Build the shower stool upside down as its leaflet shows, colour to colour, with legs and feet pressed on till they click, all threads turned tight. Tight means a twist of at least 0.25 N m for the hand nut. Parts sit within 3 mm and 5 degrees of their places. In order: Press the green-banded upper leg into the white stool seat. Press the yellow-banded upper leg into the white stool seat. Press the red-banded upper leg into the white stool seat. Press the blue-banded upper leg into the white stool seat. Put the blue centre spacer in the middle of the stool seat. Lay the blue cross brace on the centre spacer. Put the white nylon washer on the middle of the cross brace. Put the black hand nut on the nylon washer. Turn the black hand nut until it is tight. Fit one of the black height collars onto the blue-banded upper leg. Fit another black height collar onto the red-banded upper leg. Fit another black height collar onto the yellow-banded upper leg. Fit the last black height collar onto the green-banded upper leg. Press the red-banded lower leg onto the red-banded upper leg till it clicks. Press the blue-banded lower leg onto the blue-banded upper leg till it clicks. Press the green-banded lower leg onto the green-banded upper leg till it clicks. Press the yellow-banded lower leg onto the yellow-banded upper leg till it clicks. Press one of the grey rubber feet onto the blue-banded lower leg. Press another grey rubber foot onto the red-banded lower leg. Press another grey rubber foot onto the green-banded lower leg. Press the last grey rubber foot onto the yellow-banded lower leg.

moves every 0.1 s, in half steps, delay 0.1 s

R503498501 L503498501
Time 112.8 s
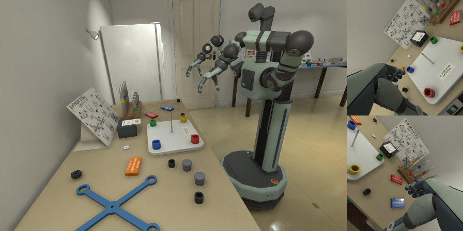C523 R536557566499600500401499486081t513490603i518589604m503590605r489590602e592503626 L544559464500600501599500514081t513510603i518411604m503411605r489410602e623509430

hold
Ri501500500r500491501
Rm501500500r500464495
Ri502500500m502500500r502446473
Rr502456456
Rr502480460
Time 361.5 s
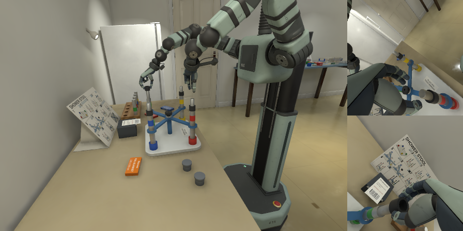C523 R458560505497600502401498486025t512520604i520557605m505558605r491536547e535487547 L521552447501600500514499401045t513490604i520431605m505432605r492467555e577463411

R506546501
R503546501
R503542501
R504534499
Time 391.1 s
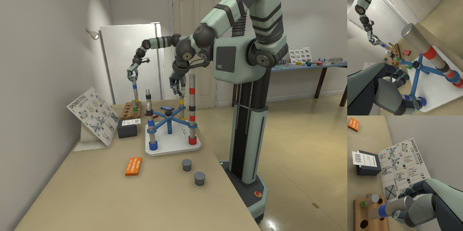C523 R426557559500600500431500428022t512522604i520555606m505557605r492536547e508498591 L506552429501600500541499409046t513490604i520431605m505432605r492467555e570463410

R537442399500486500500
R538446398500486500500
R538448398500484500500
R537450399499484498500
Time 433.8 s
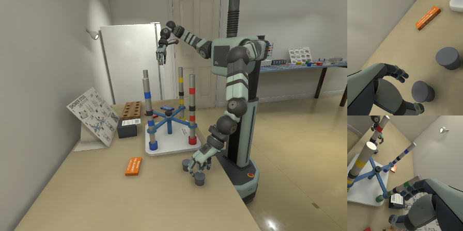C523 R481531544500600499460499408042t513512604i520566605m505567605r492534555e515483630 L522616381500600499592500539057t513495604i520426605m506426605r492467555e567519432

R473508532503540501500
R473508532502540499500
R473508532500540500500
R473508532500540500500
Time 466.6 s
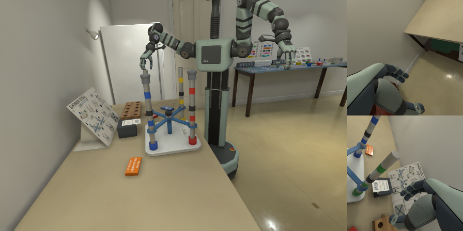C523 R457537537501600500433501426042t513512604i520566605m505567605r492534555e463481619 L632534460500600500493500600057t513496604i520426605m505426605r492466555e608450539

L563508509501480497500
L535504506
L512500504500496500500
L501498502
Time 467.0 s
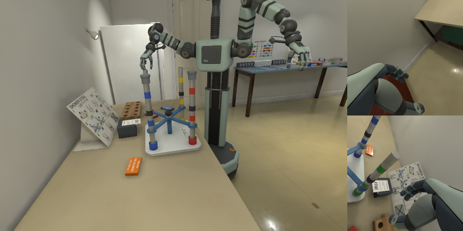C523 R457537537501600500433500426042t513512604i520566605m505567605r492534555e463481619 L646536461501600501478500598057t513496604i520426605m505426605r492466555e612450536

hold
hold
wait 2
L498500501
hold
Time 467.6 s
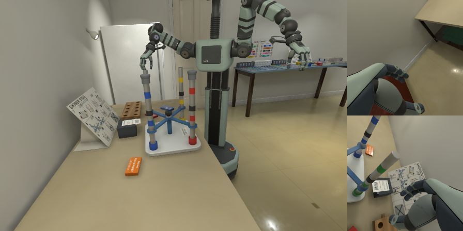C523 R457537537501600500433501426042t513512604i520566605m505567605r492534555e463481619 L646536461500600501478499598057t513496604i520426605m505426605r492466555e612450536

hold
hold
R501500502 L501500502
R501506502e501508497 L501508502e495512496
R501518502e501518497 L501518502e495522496
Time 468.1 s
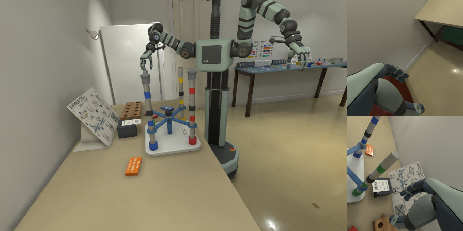C523 R457537537501600500433500426042t513512604i520566605m505567605r492534555e463481619 L645536461501600501478499598057t513496604i520426605m505426605r492466555e612450536

R503530501e501530497 L503530501e496534498
R503538501e501540497 L503538501e499540498
R502546503e499546498 L501548502e499546496
R502554503e496548498 L502554503e500548493
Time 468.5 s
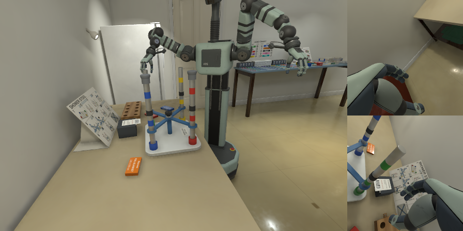C523 R457545537501600500433501426042t513512604i520566605m505567605r492534555e463487619 L645544461501600501478499598057t513496604i520426605m505426605r492466555e611456536

R501552502e498546497 L502552503e498548494
R501546502e499544496 L501546502e499546496
R501538502e501542497 L501540502e499544498
R501540502e501542497 L503540501e499544498
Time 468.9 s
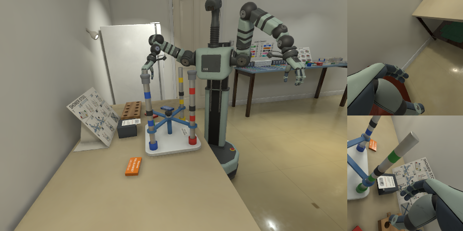C523 R457555537501600500433501426042t513512604i520566605m505567605r492534555e463496619 L645554461501600501478499598057t513496604i520426605m505426605r492466555e611466535

R501542502e501544497 L503542501e499544498
R501544502e499544498 L501546502e501546497
R501542502e501544497 L501544502e499544498
R501542502e501542497 L501542502e499544498
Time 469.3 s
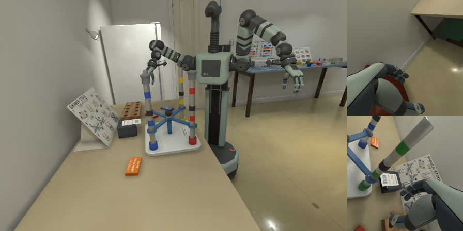C523 R457564537501600500433501426042t513512604i520566605m505567605r492534555e463505619 L645563461501600501478499598057t513496604i520426605m505426605r492466555e611475535

R502540503e501542497 L501540502e498544501
R501538502e501542497 L501540502e498544501
R501542502e501544497 L502544503e499546498
R503544501e501544497 L501544502e499546498
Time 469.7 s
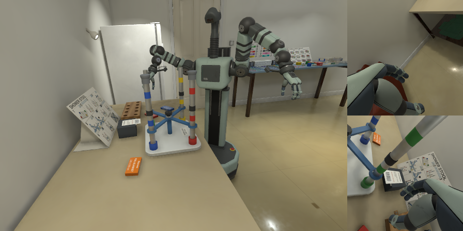C523 R457573537501600500433500426042t513512604i520566605m505567605r492534555e463514619 L645572461501600501478500598057t513496604i520426605m505426605r492466555e611484535

R503544501e499544498 L501544502e499546498
R501544502e499546498 L503544501e499546498
R501542502e499544498 L503542501e499544498
R501542502e499544498 L501544502e499544498
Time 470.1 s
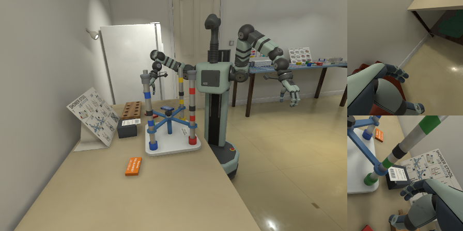C523 R457583537501600500433501426042t513512604i520566605m505567605r492534555e463524619 L645582461501600501478499598057t513496604i520426605m505426605r492466555e611494535

R501540502e501542497 L501542502e499544498
R501534502e502540499 L501536502e498542504
R501524502e503534498 L501524502e497536507
R501512502e502520499 L501512502e498522504
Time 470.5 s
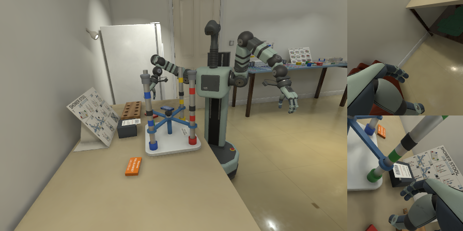C523 R457591537501600500433501426042t513512604i520566605m505567605r492534555e463533619 L645590461501600501478499598057t513496604i520426605m505426605r492466555e611503535

hold
hold
hold
hold
hold
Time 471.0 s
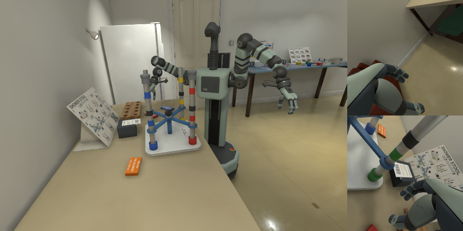C523 R457592537501600500433500426042t513512604i520566605m505567605r492534555e463535619 L645591461501600501478499598057t513496604i520426605m505426605r492466555e611505536

R479504516497508499500t500497500i500503500m500503500
R454506533494516499500t500493500i500507500m500506500
R430510546492524498500t500493500i500507500m500507500
R414512554489528498500
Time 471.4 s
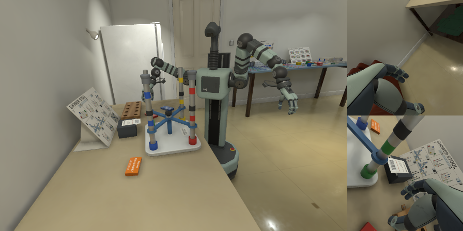C523 R451593541502600497428499431050t512508604i520571605m505571605r492534555e462538622 L645591461500600501478499598057t513496604i520426605m505426605r492466555e611505536

R405514560487532499500
R405514560487532499500
R405514560490532499500
R407514559490532499500
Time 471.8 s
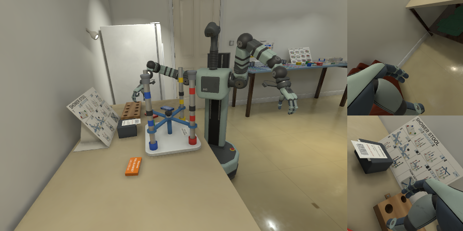C523 R431596552502599488414496449056t512505604i520574605m505574605r492534555e459550633 L645591461500600501478499598057t513496604i520426605m505426605r492466555e611505536

R408514561488532500500
R408514561487532499500e497558524
R409514558489532498500e497548514
R409514558489532498500
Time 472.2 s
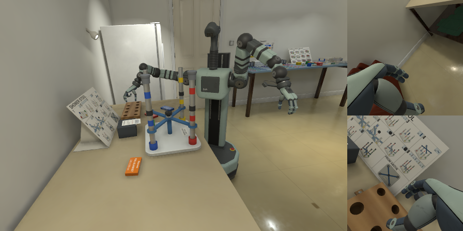C523 R411599564500598479405494470056t512505604i520574605m505574605r492534555e459561640 L645591461501600501478499598057t513496604i520426605m505426605r492466555e611505536

R409512558488532500500
R410510559488532500500
R410512559490532499500
R409514558489532498500
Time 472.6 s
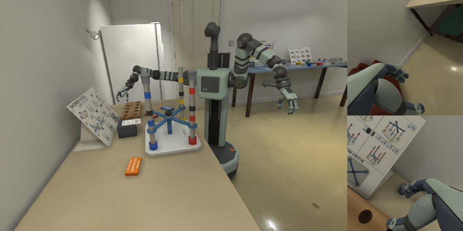C523 R391602576497596472400494493056t512505604i520574605m505574605r492534555e459567642 L645591461501600501478499598057t513496604i520426605m505426605r492466555e611505536

R408512556487532499500
R409512555488532500500
R410512557488532500500
R411514554490532499500
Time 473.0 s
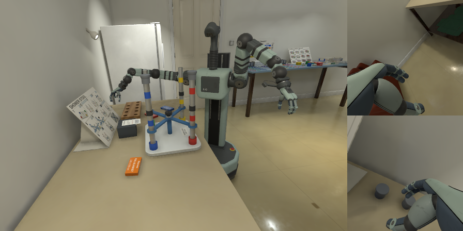C523 R372606588491593465401497517056t512505604i520574605m505574605r492534555e458563638 L645591461501600501478500598057t513496604i520426605m505426605r492466555e611505536

R423518546490526499500
R436524537491522501500
R452530529493518500500
R474536515496510501500e493538442
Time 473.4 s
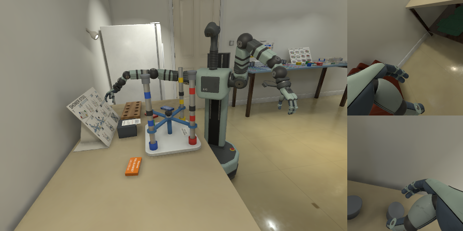C523 R356610598485591461406500535056t512505604i520574605m505574605r492534555e455560622 L645591461501600501478499598057t513496604i520426605m505426605r492466555e611505536

R491534504498504501500e496528479
R498518504e497510499
R501504502e501504497
R504498499e502504496
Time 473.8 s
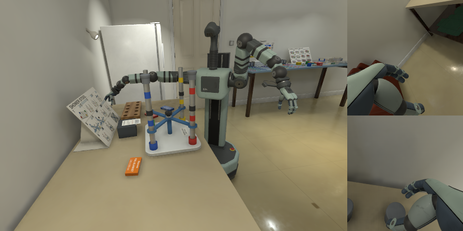C523 R353616599484591461407500538056t512505604i520574605m505574605r492534555e454566615 L645591461501600501478500598057t513496604i520426605m505426605r492466555e611505536

Re501502497
L503500501
hold
hold
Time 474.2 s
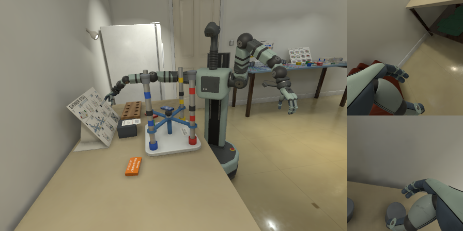C523 R353616599484591461407500538056t512505604i520574605m505574605r492534555e454566615 L645591461501600501478500598057t513496604i520426605m505426605r492466555e611505536

hold
R506496501
R507494500
hold
R504496499
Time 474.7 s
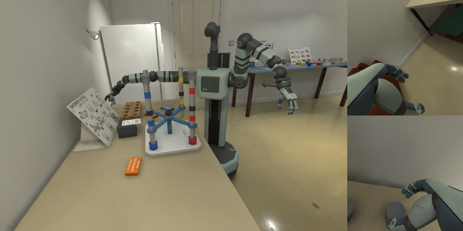C523 R353616599484591461407500538056t512505604i520574605m505574605r492534555e454565616 L645591461501600501478499598057t513496604i520426605m505426605r492466555e611505536

hold
hold
R501514502
R501536504
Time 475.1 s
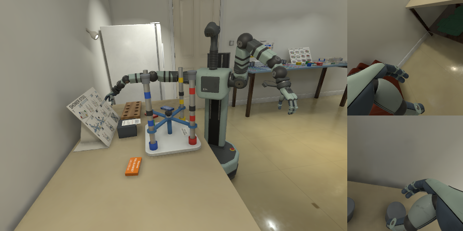C523 R353616598484591461407500538056t512505604i520574605m505574605r492534555e454565616 L645591461501600501478499598057t513496604i520426605m505426605r492466555e611505536

R501550504
R501548504
R503530501
R503512501
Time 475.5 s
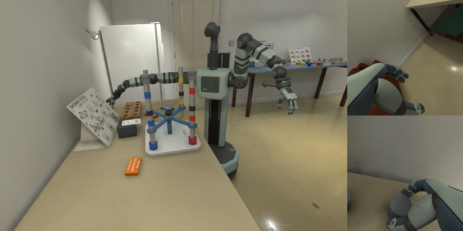C523 R353626599484591461407500538056t512505604i520574605m505574605r492534555e453570615 L645591461501600501478499598057t513496604i520426605m505426605r492466555e611505536

hold
Rt500503500i500499500m500499500
Rt500506500i500496500m500496500
Rt500509500i500492500m500492500
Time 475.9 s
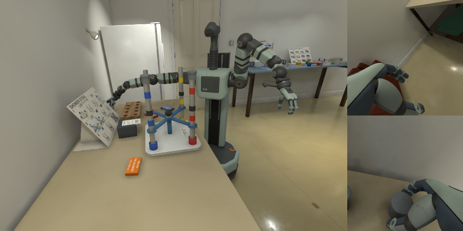C523 R353627599484591461407500538055t513506604i520573605m505574605r492534555e453572615 L645591461501600501478499598057t513496604i520426605m505426605r492466555e611505536

Rt500511500i500490500m500490500
Rt500511500i500489500m500489500
Rt500510500i500489500m500489500
Rt500499500i500499500m500499500
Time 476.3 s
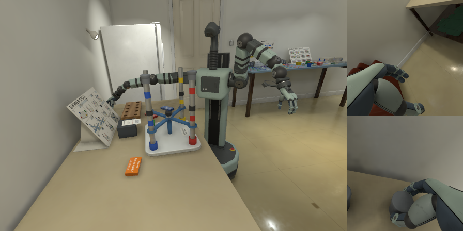C523 R353627599484591461407500538033t512517604i520562605m505563605r492534555e453572615 L645591461501600501478499598057t513496604i520426605m505426605r492466555e611505536

Rt501504499i499499499m500500499r500500499
Rt501509498i499498499m500498498r500500497
Rt501510498i499497499
Rt501511498i499494499m500494499
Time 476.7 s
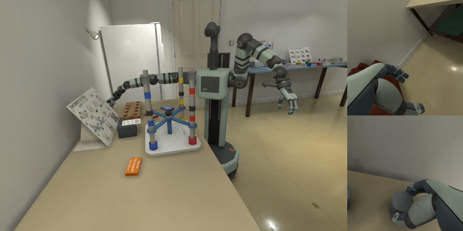C523 R353627599484591461407500538031t513518604i520562605m505562605r492534553e453572615 L645591461501600501478499598057t513496604i520426605m505426605r492466555e611505536

Rr500500498
Rt500509498r500500498
Ri500494499r500500498
Rr500500498
hold
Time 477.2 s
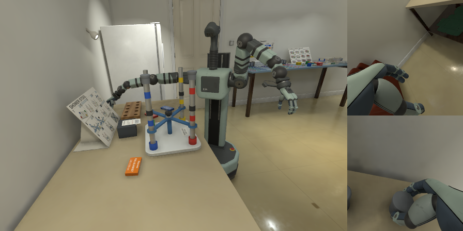C523 R353627599484591461407500538029t513519604i520561605m506561605r492534551e453572615 L645591461501600501478499598057t513496604i520426605m505426605r492466555e611505536

R506488501t500510498r500500498
R504476499
R508458497500498500500
R513442491500496500500r500501499
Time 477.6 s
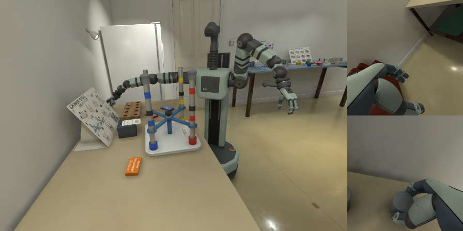C523 R353625599484591461407500538029t512519604i520560605m506561605r492534548e453570615 L645591461501600501478500598057t513496604i520426605m505426605r492466555e611505536

R531432477500492500500
R552426459500484500500e510458566
R568424443500476500500e514472572
R571426441500474500500t502510498r500501499
